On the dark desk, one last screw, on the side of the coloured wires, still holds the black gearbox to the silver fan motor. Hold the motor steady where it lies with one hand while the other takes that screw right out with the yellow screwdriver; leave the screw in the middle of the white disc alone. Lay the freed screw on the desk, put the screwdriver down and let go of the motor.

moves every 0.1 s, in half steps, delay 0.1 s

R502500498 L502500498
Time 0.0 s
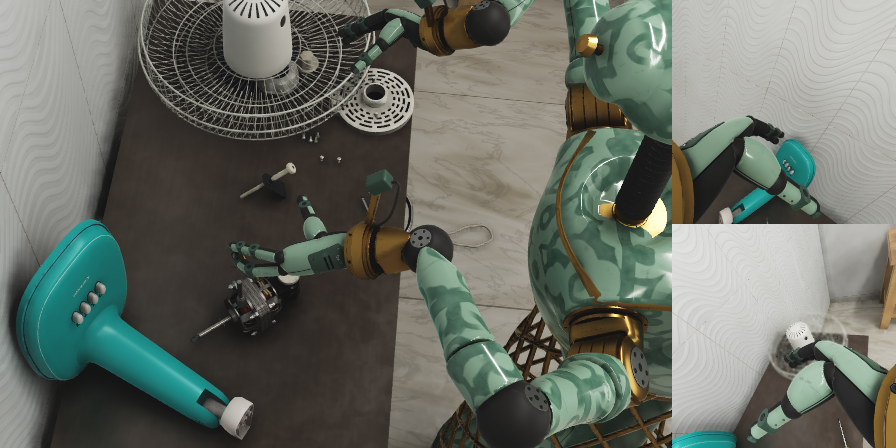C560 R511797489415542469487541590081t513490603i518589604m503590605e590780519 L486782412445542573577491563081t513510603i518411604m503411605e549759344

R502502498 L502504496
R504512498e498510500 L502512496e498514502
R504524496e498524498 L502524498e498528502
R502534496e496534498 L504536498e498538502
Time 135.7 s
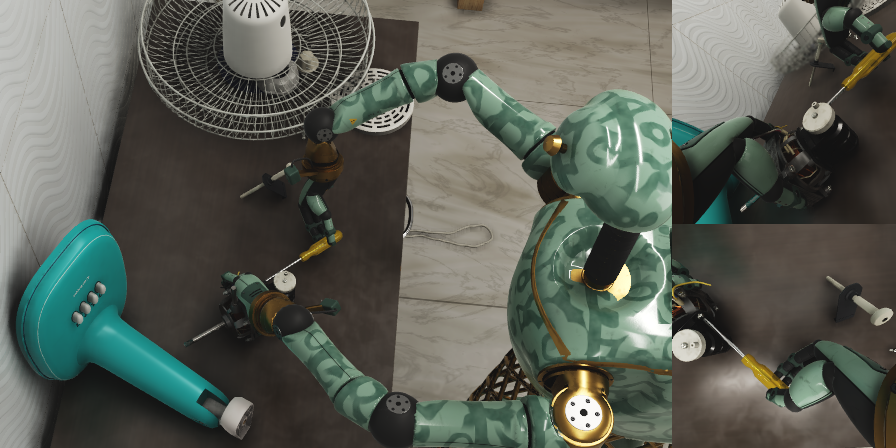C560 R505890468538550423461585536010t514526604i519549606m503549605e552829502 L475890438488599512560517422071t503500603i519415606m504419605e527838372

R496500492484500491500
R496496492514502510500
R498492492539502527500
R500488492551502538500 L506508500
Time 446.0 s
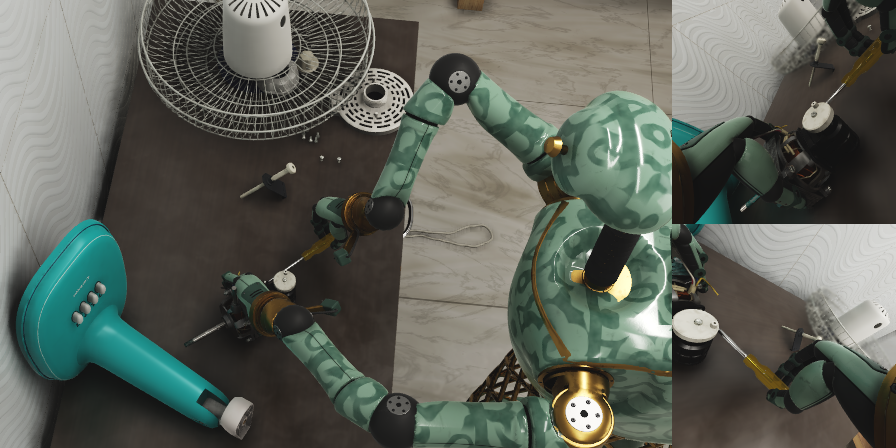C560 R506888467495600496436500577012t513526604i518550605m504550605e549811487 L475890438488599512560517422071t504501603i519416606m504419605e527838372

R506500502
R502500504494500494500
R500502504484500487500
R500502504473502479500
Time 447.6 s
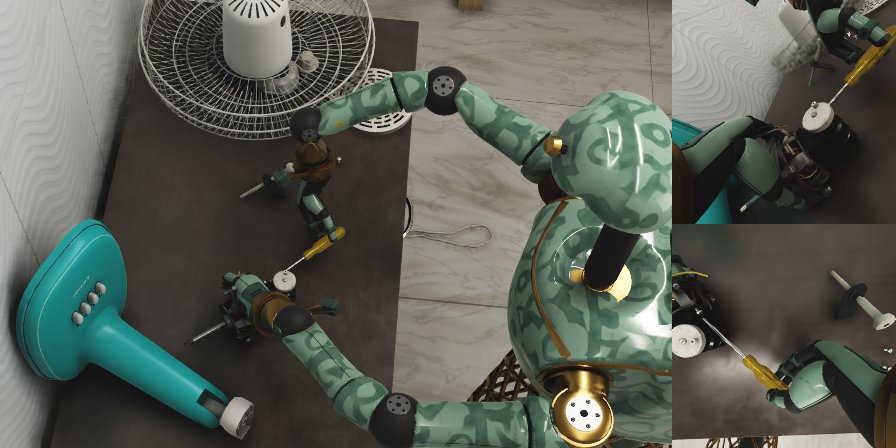C560 R506889469546551427467586539012t513526604i518550605m504550605e548832498 L475890438488599512560517422071t504501603i519416606m504419605e527838372

hold
hold
hold
hold
R502504500
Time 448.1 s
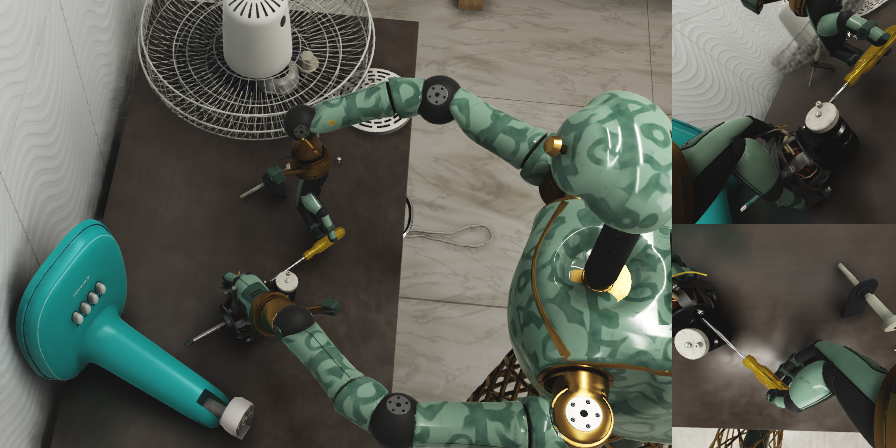C560 R506889468548545425470589534012t513526604i518550605m504550605e547834497 L475890438488599512560517422071t504501603i519416606m504419605e527838372

R500506500
R500506498
R500506496
R498504496
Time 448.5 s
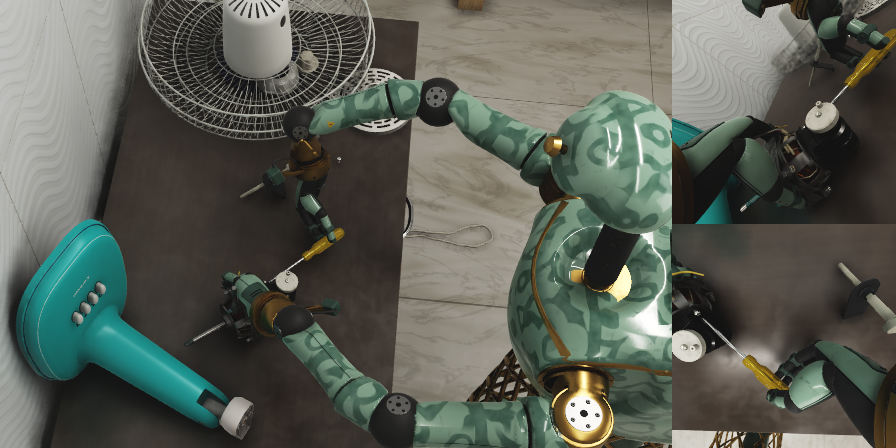C560 R505890469548545425470589534012t513526604i518550605m504550605e546835496 L475890438488599512560517422071t504501603i519416606m504419605e527838372

R498502496
R500502496
R500502496
R500500496
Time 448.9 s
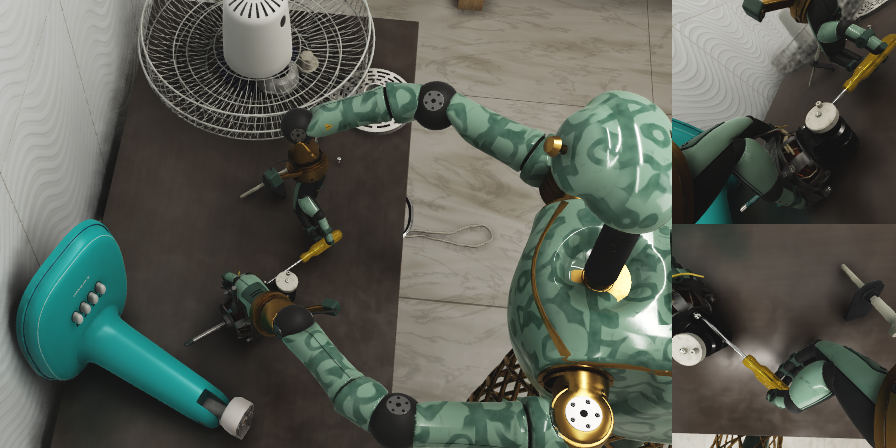C560 R504891468548545425470589534012t513526604i518550605m504550605e546836495 L475890438488599512560517422071t504501603i519416606m504419605e527838372

hold
hold
hold
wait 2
R500500496
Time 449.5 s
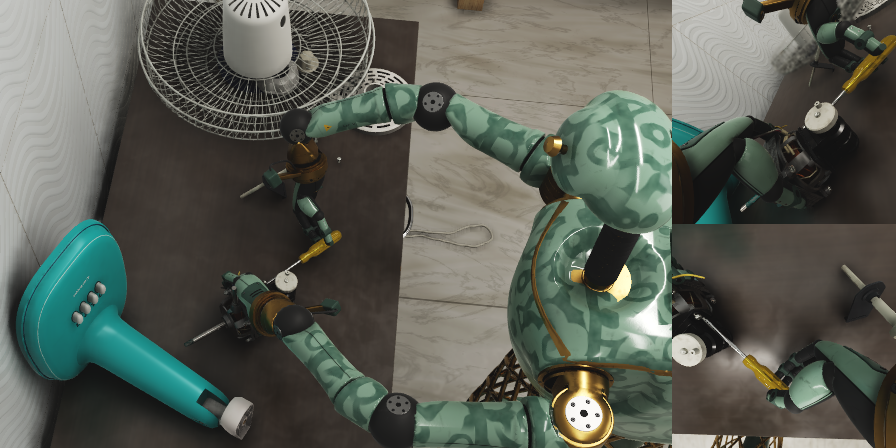C560 R504891468548545425470589534012t513526604i518550605m504550605e545836495 L475890438488599512560517422071t504501603i519416606m504419605e527838372

hold
R500498494
R498498494
hold
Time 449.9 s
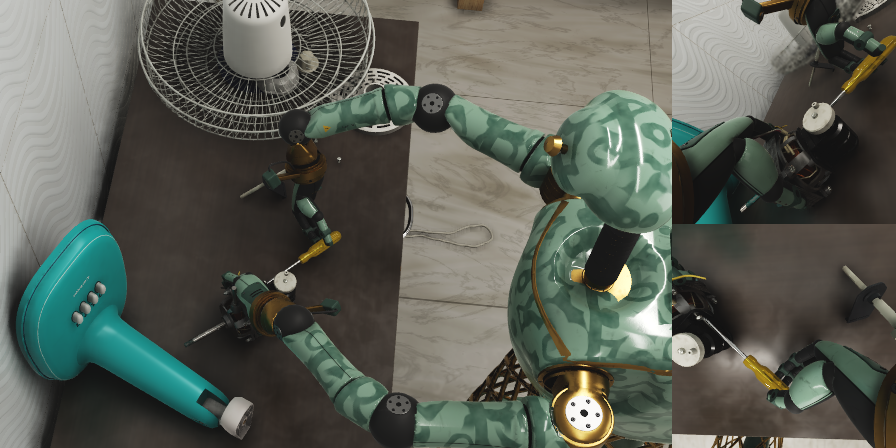C560 R504891468548545425470589534012t512526604i518550605m504550605e545836494 L475890438488599512560517422071t504501603i519416606m504419605e527838372

hold
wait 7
R502500496t504512497
R504500498
hold
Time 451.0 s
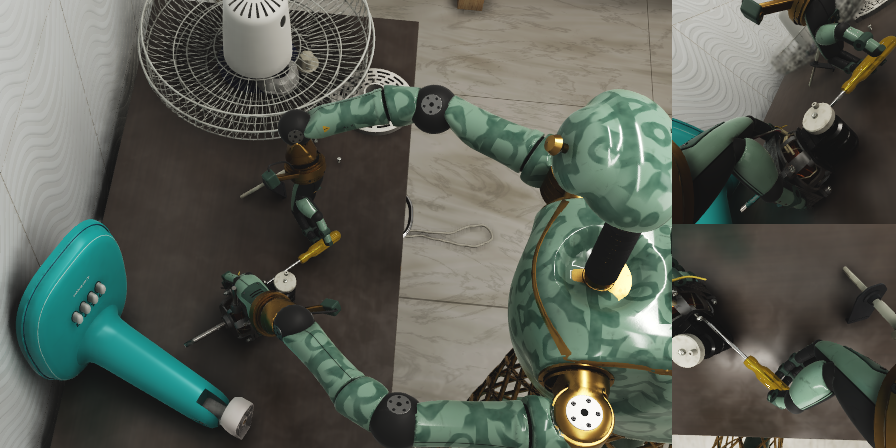C560 R504891468548545425470589534012t512526604i518550605m504550605e545836494 L475890438488599512560517422071t503501603i519416606m504419605e527838372

R506498500
hold
hold
hold
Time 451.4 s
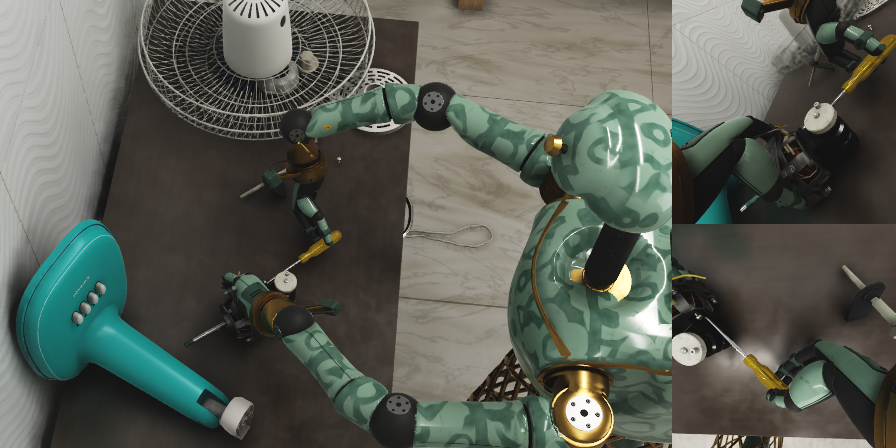C560 R504891468548545425470589534012t513526604i518550605m504550605e545836495 L475890438488599512560517422071t504501603i519416606m504419605e527838372

hold
R504500498
hold
hold
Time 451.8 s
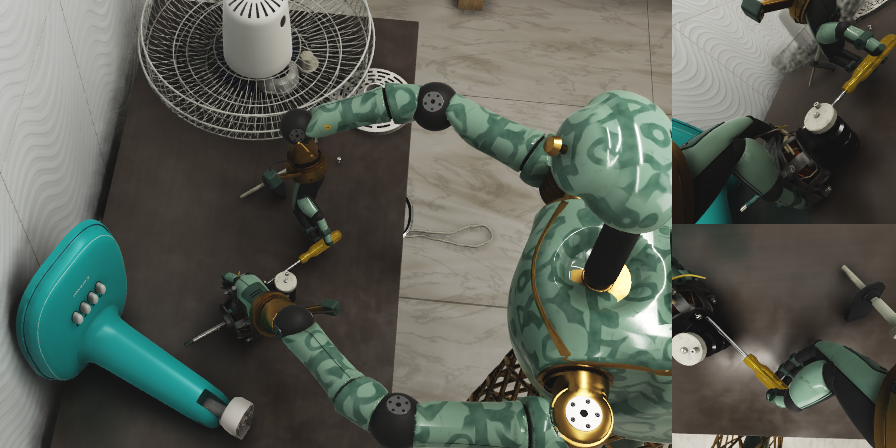C560 R504891468548545425470589534012t513526604i518550605m504550605e545836495 L475890438488599512560517422071t504501603i519416606m504419605e527838372

hold
hold
R504500498
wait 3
R504498500
Rt501512497i499491497m500498500
R506498500
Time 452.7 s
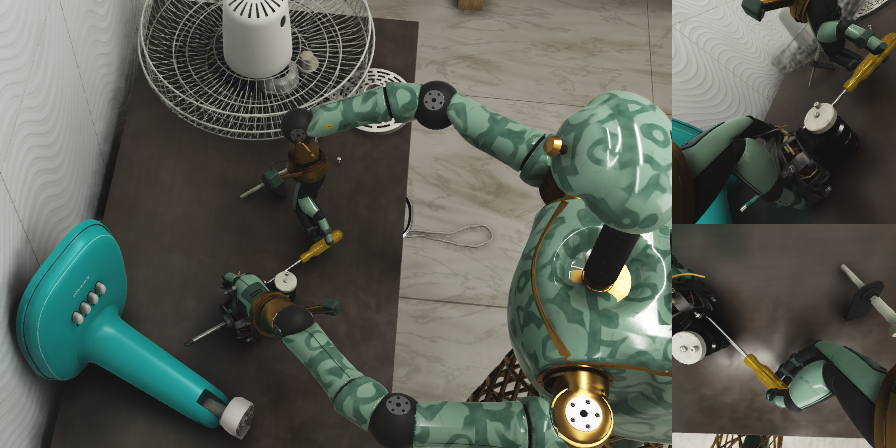C560 R505891468548545425470589534012t513526604i518550605m504550605e546836495 L475890438488599512560517422071t504501603i519416606m504419605e527838372

hold
R506498498
hold
R504498500
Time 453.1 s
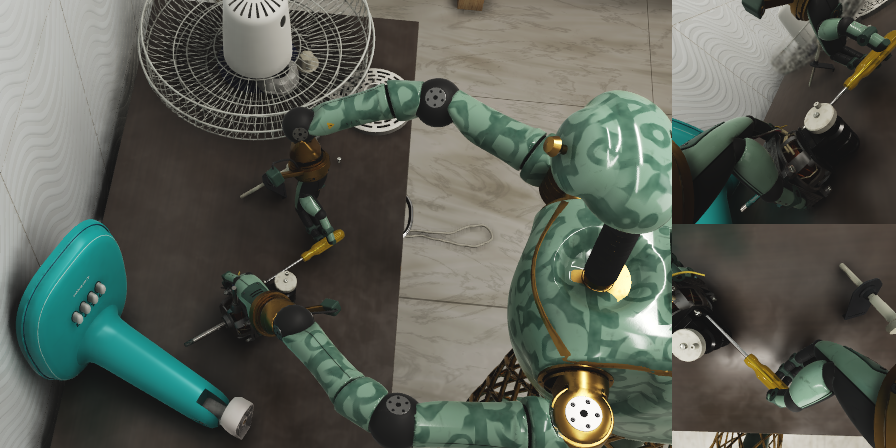C560 R505890468548545425470589534012t513526605i517550605m504550606e546835496 L475890438488599512560517422071t504501603i519416606m504419605e527838372

hold
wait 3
R504500498
R506500500
R508498500498500500500
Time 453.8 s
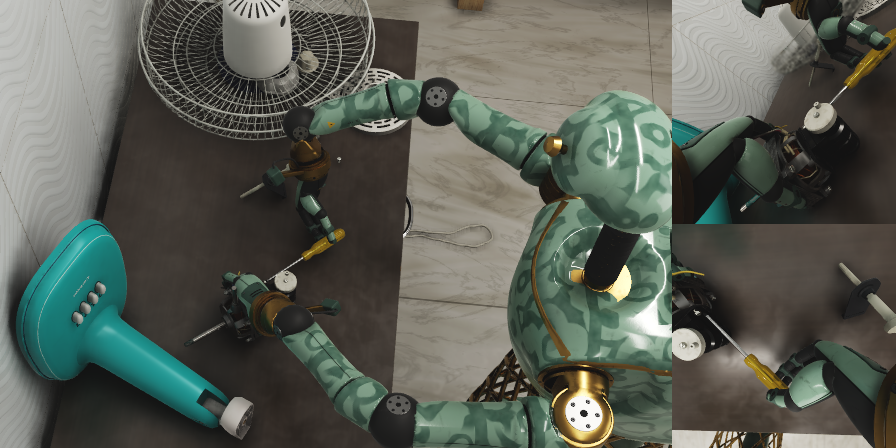C560 R505890468548545425470589534012t513526605i517550605m504550606e547835496 L475890438488599512560517422071t504501603i519416606m504419605e527838372

R508498498496500500500
R506496496
R506496496498502502500
R504498496
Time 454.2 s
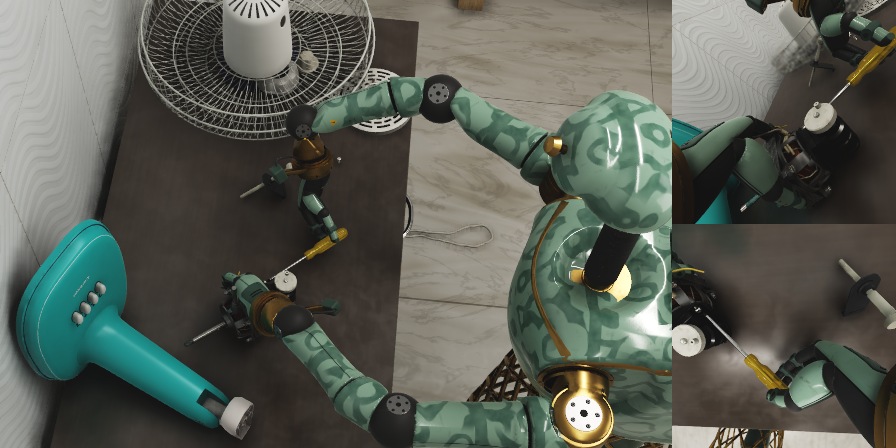C560 R506890469548544424470590532012t513526605i517550605m504550606e547835498 L475890438488599512560517422071t504501603i519416606m504419605e527838372

R502500496498500500500
hold
R502500498
hold
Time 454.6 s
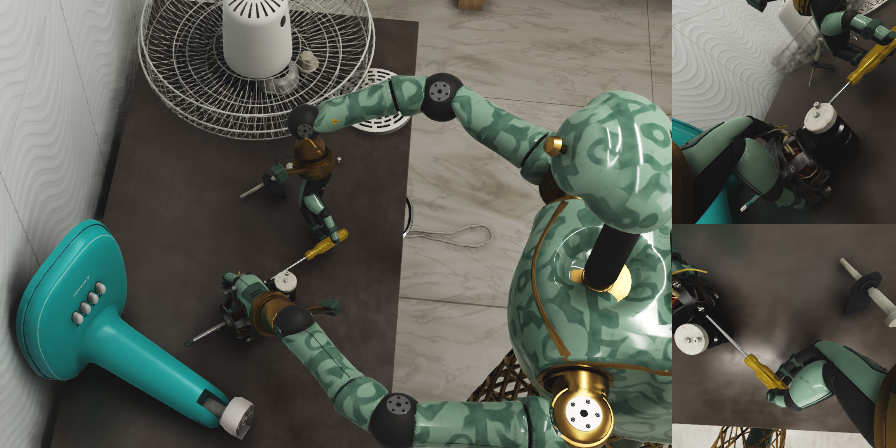C560 R507889468547543423470590531012t513526605i517550605m504550606e548835498 L475890438488599512560517422071t504501603i519416606m504419605e527838372

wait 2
R500500498
R500500500
R500498498
R498498496
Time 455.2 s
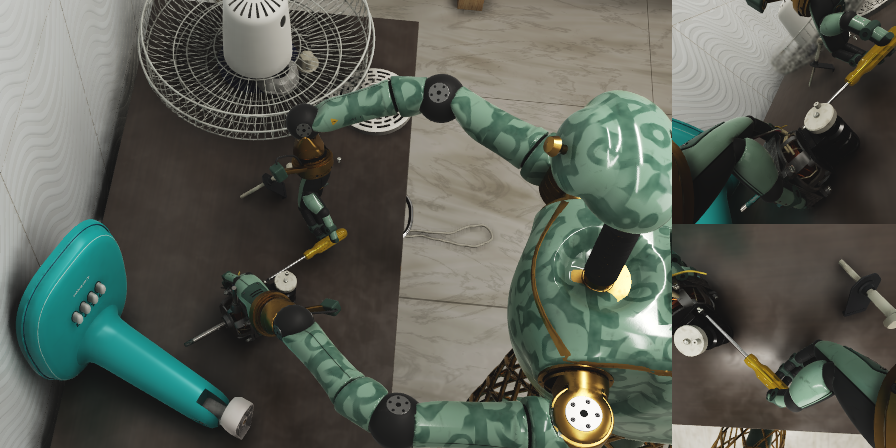C560 R506889468547543423470590531012t513526605i517550605m504550606e548835498 L475890438488599512560517422071t504501603i519416606m504419605e527838372

R498500494
R498500494
hold
hold
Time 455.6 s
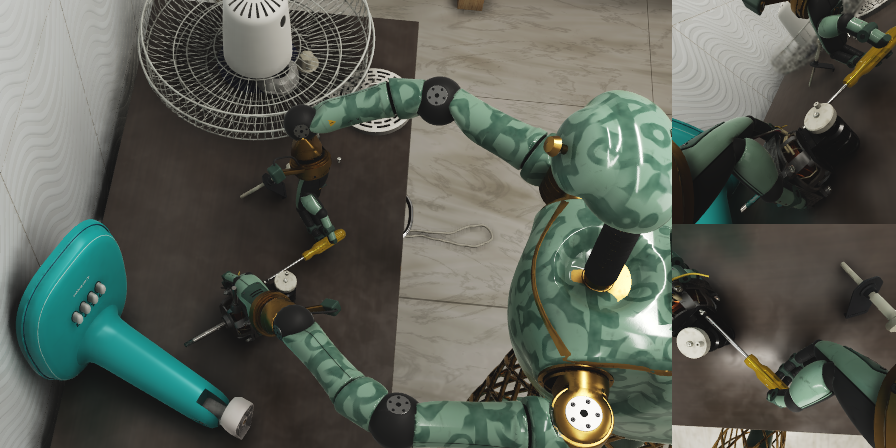C560 R506889468548543423470590531012t512526605i517550605m504550606e547835497 L475890438488599512560517422071t504501603i519416606m504419605e527838372

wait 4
R500500496
R498500496
R498500496502500502500
R500498494512500508500
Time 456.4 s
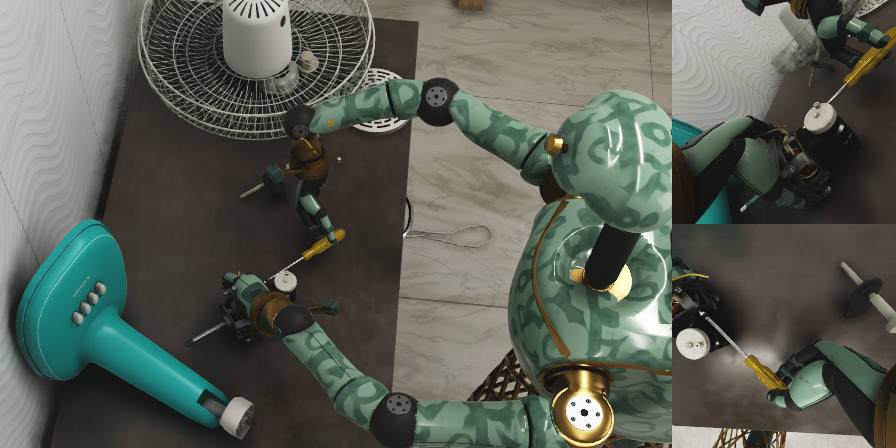C560 R505889468547543423470590532012t512526605i517550605m504550606e546836496 L475890438488599512560517422071t504501603i519416606m504419605e527838372

R502494494521500517500
R502492494533500525500
R502492492543500531500
R502492492549500538500
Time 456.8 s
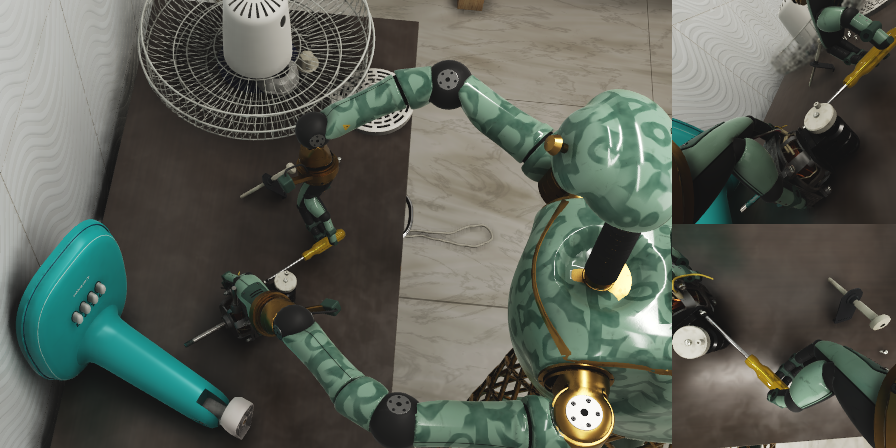C560 R505889468540563434458577548012t512526605i517551606m504551606e550829500 L475890438488599512560517422071t504501603i519416606m504419605e527838372

R504492492553500540500t502511497i500491497m500495498
R508492490555500540500t500505498i500496499
R508494490555500540500m500497499
R506494492549500538500i500495498
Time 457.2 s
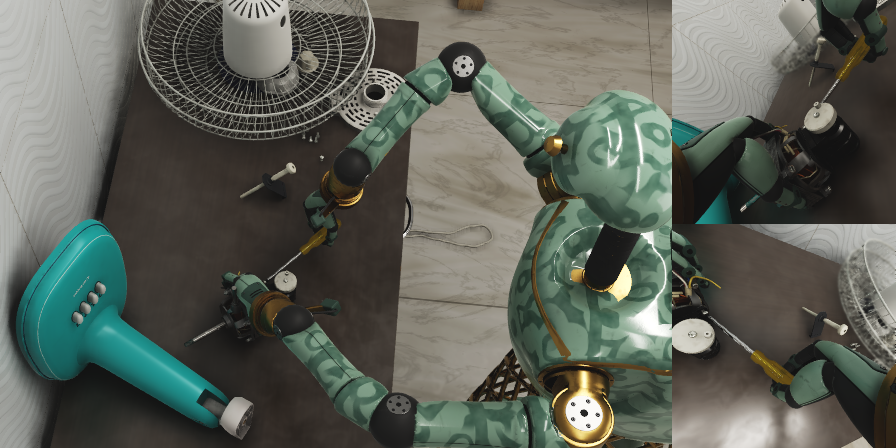C560 R506889467517593466440537571000t514535602i517544604m504546604e553816497 L475890438488599512560517422071t504501603i519416606m504419605e527838372

R504496492543500535500m500499500
R504498494537502527500t500505499
R504500494527502519500
R502500496514500510500m500499500
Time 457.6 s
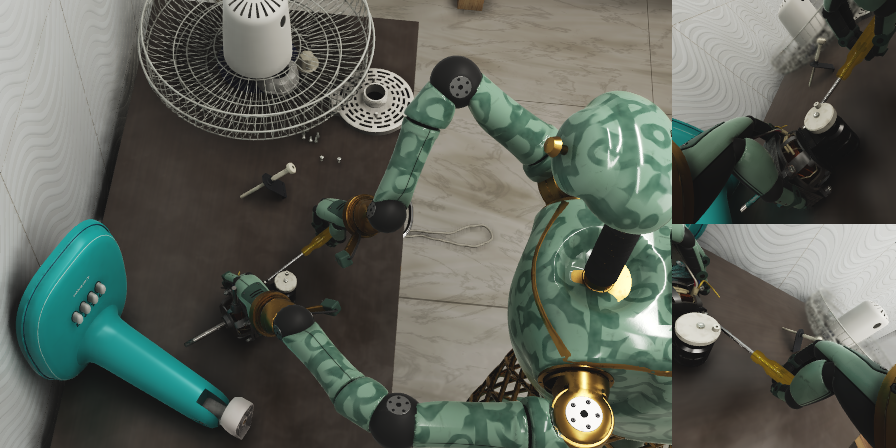C560 R506888467494600497436499577000t513535602i518544603m504545604e549809485 L475890438488599512560517422071t504501603i519416606m504419605e527838372

R502500498504500504500t501505498i499495499
hold
Rt501505498i499494498m500499500
hold
Rt501506498
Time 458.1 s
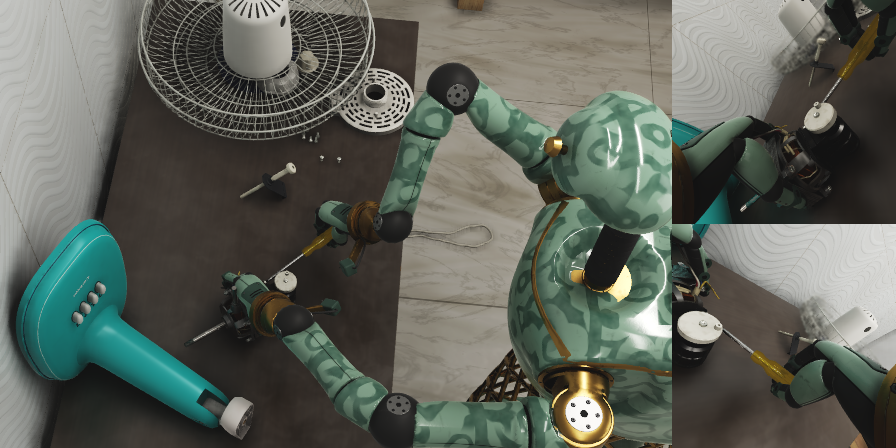C560 R506888467490600500437494577000t513535603i517544604m504543604e548808482 L475890438488599512560517422071t504501603i519416606m504419605e527838372

Ri500494498
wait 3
R500500500
hold
R500500500
hold
Ri500493497
hold
Rt501503499i500497499
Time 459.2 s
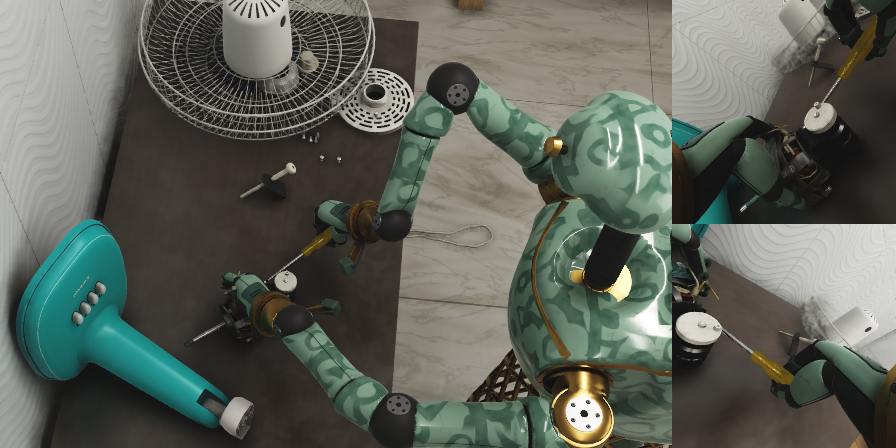C560 R505888467490600500437494577000t513535603i517544604m504543604e548808482 L475890438488599512560517422071t504501603i519416606m504419605e527838372

Rt500501500i499500500
Rt500499500i500502500m500502500
Rt500497500i500503500m500503500
Rt500497500i500503500m500504500
hold
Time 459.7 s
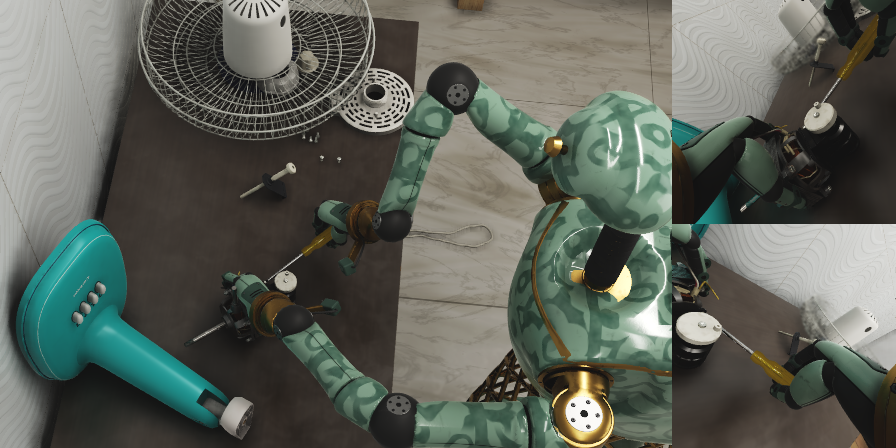C560 R505888467490600500437494577000t513533603i517546604m504545604e548808482 L475890438488599512560517422071t504501603i519416606m504419605e527838372

hold
hold
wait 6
Rt500498500i500502500m500502500
hold
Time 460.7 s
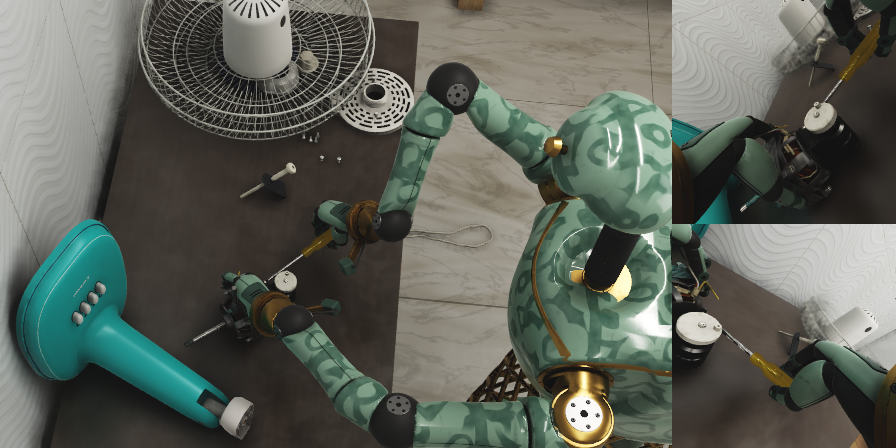C560 R505888467490600500437494577004t513531603i517548605m504547604e548808482 L475890438488599512560517422071t504501603i519416606m504419605e527838372

Ri500501500
hold
hold
hold
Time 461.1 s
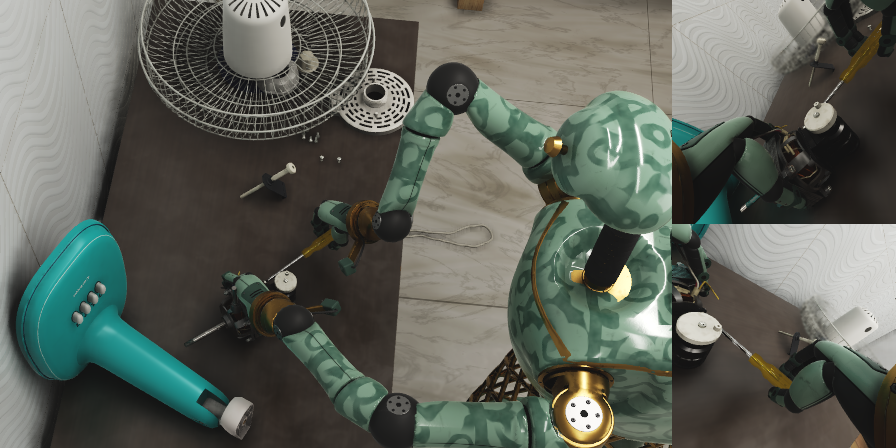C560 R505888467490600500437494577008t513529603i517550605m504549604e548808482 L475890438488599512560517422071t504501603i519416606m504419605e527838372

hold
hold
Rt500501502i501497501m500498502
hold
Rt500502501m500497501
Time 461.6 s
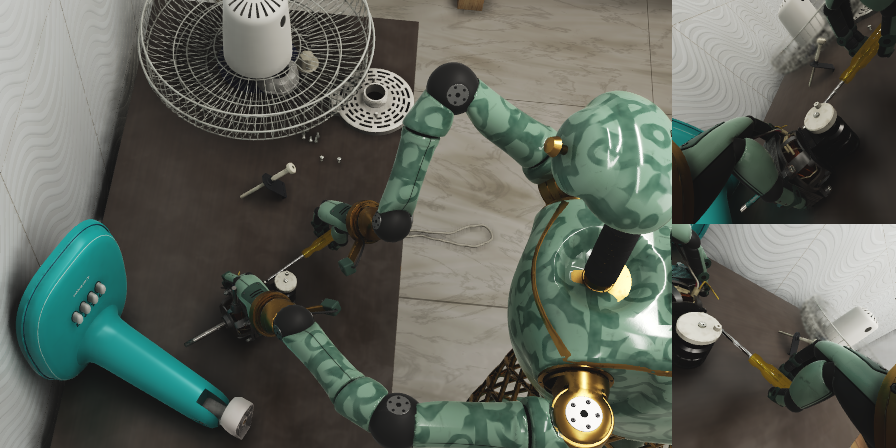C560 R505888467490600500437494577008t513528604i518549606m504549605e548808482 L475890438488599512560517422071t504501603i519416606m504419605e527838372

Rt500498500i500501500m500494500
Rt500503499i499497499m500498499
Rt501508498i499494498
Rt501509498i499493498m500500499
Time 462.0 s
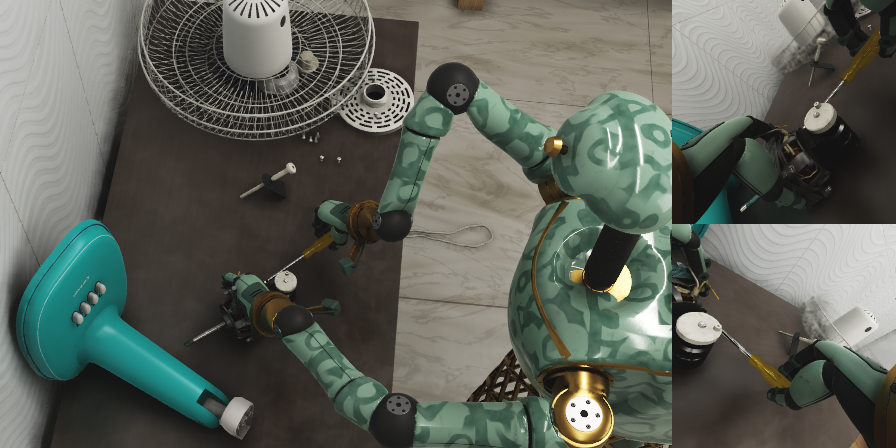C560 R505888467490600500437494577006t513528605i518548606m504545605e548808482 L475890438488599512560517422071t504501603i519416606m504419605e527838372

hold
Rt500505499
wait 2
R500500498
R500502498
R500504498498500504500
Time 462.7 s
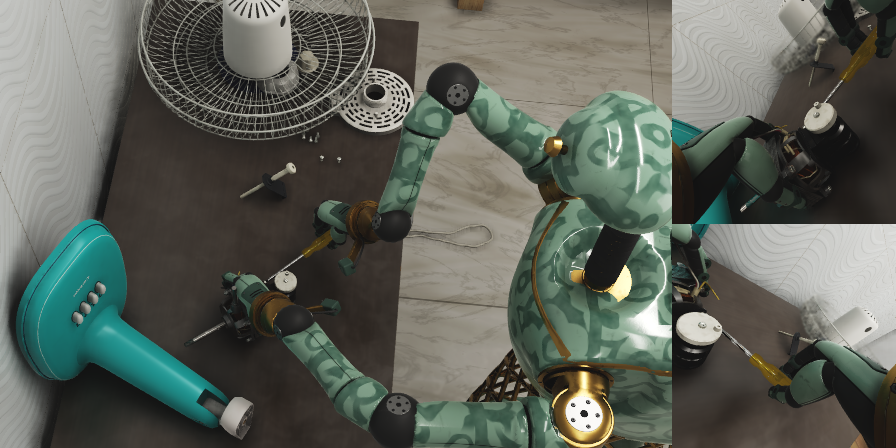C560 R505888467490600500437494577003t512531605i517547606m504545605e548808482 L475890438488599512560517422071t504501603i519416606m504419605e527838372

R500508498496500506500
R502510498496500508500
R502512496496500510500
R502512496494500508500
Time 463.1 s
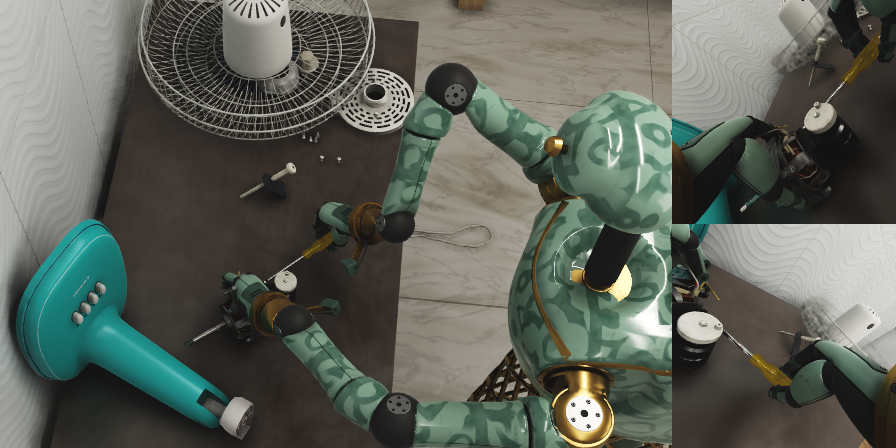C560 R505890467485599497437493577003t512531605i517547605m504545605e547810483 L475890438488599512560517422071t504501603i519416606m504419605e527838372

R504510496494500508500
R504508496496500506500
R502504496498500504500
hold
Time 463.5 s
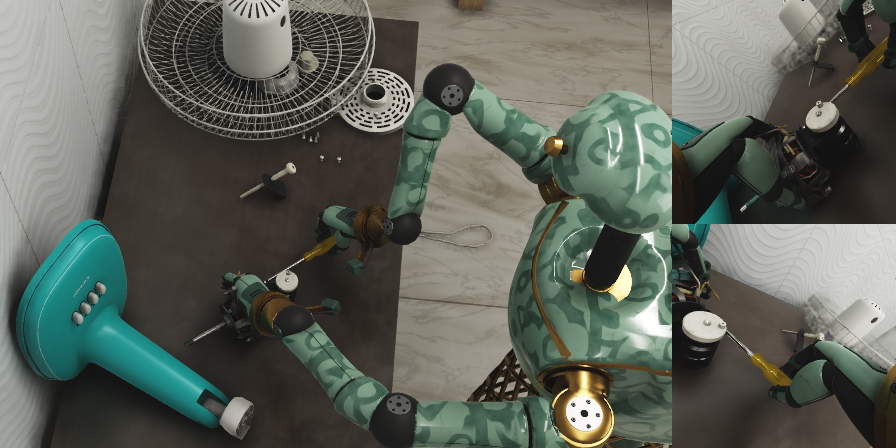C560 R506892466480598494437493578003t512531605i517547605m504545605e547811484 L475890438488599512560517422071t504501603i519416606m504419605e527838372

hold
hold
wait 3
R498500500
R498500502
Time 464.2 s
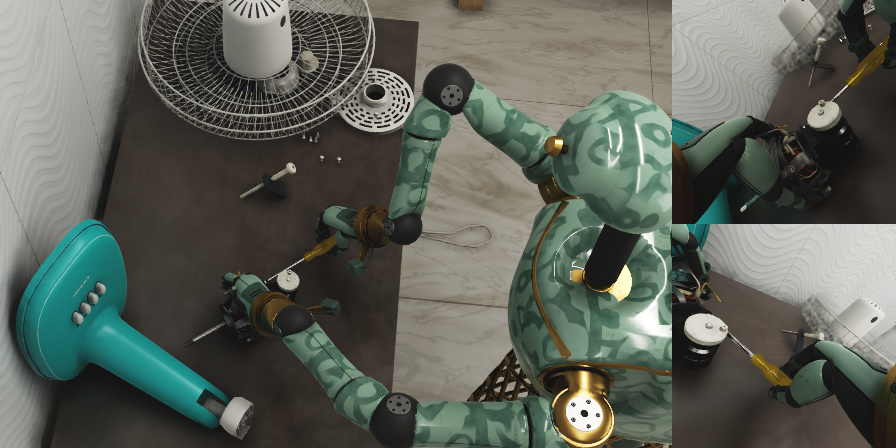C560 R506892466480598493438492578003t512531605i517547605m504545605e547811484 L475890438488599512560517422071t504501603i519416606m504419605e527838372

R500500502
R502500502
hold
R502500502
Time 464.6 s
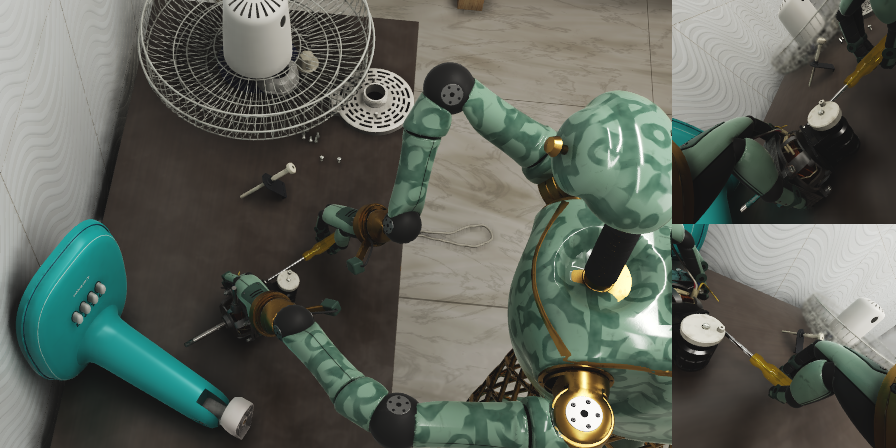C560 R505892467480598493437492578002t512531605i517547605m504545605e547811485 L475890438488599512560517422071t504501603i519416606m504419605e527838372

R504500502
hold
hold
hold
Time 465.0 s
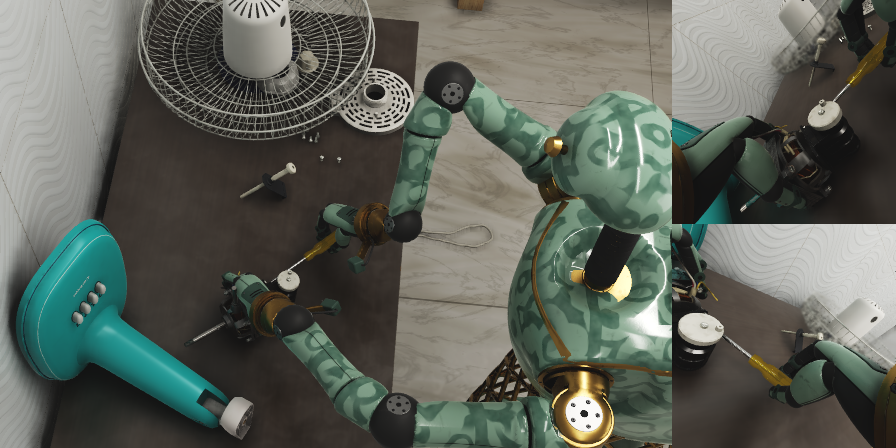C560 R506892467480598493437492578002t512531605i517546605m504545605e547811485 L475890438488599512560517422071t504501603i519416606m504419605e527838372

hold
hold
R502500502
R502500504
R502500506
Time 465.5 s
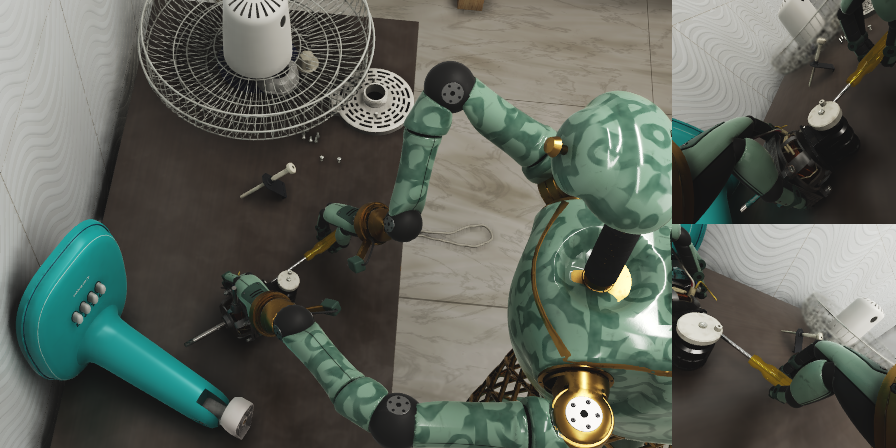C560 R506892467480598493437492578002t512531605i517546605m504545605e547811485 L475890438488599512560517422071t504501603i519416606m504419605e527838372

R502500508
R502500508
R502500504
R502500502
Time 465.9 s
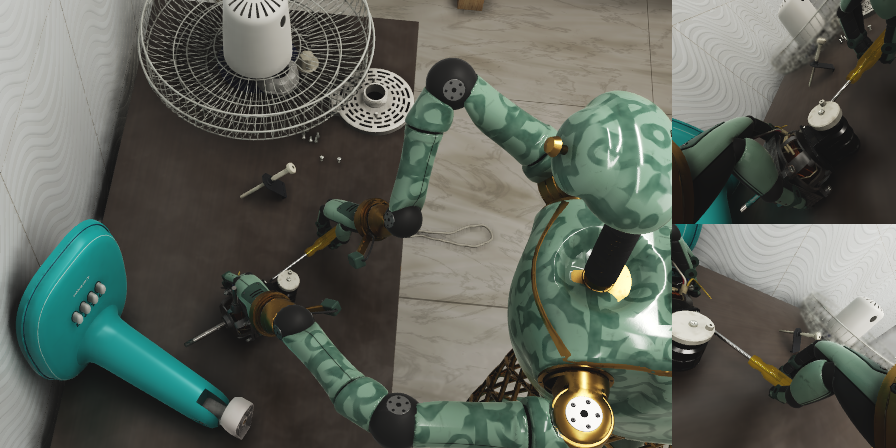C560 R506892469480598493437492578002t512531605i517546605m504545605e548811486 L475890438488599512560517422071t504501603i519416606m504419605e527838372

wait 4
L504508498502500500500
L504506498
L504506498502500498500
R502500498 Le502522496
